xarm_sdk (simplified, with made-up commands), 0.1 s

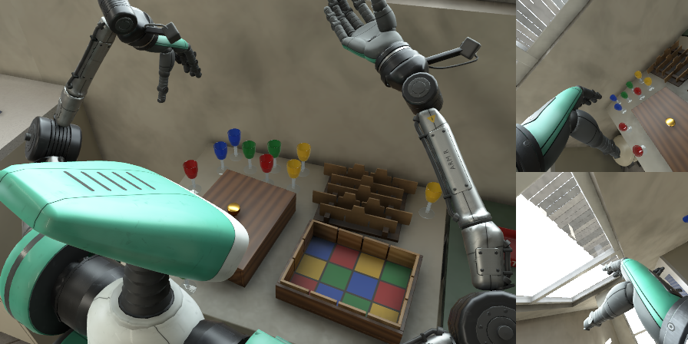R 606 -75 631, 12 59 80, 67 55 -50, 96, tips 15 -12 123, 21 106 124, 4 106 125, -13 107 122, -28 104 102. L 517 265 395, 0 1 -100, -100 -1 0, 96, tips 15 12 123, 21 -106 124, 4 -106 125, -13 -107 122, -28 -104 102. Base. Camera -97 -338 880, 62 41 -66, 53 -85 -4
right.set_servo_cartesian([605.8, -74.5, 631.5, -31.9, -19.2, -39.0])
right.set_gripper_position(850)
right.move_thumb(15.1, -12.1, 123.1)
right.move_index(21.1, 105.6, 124.2)
right.move_middle(4.0, 106.3, 125.3)
right.move_ring(-12.5, 106.7, 121.6)
right.move_little(-28.1, 104.4, 102.2)
left.set_servo_cartesian([516.9, 264.7, 394.6, -179.8, 0.3, -89.7])
left.set_gripper_position(850)
left.move_thumb(15.1, 12.0, 123.1)
left.move_index(21.1, -105.7, 124.2)
left.move_middle(4.0, -106.2, 125.3)
left.move_ring(-12.5, -106.9, 121.5)
left.move_little(-28.1, -104.4, 102.2)
base.move(0.0, 0.0, 0.0)

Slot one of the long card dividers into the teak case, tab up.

right.set_servo_cartesian([640.6, -138.3, 631.3, -24.2, 14.8, -37.8])
right.move_thumb(14.9, -12.0, 123.1)
left.set_servo_cartesian([517.0, 264.7, 394.9, -179.8, 0.4, -89.7])
base.move(0.1, 0.1, 0.0)
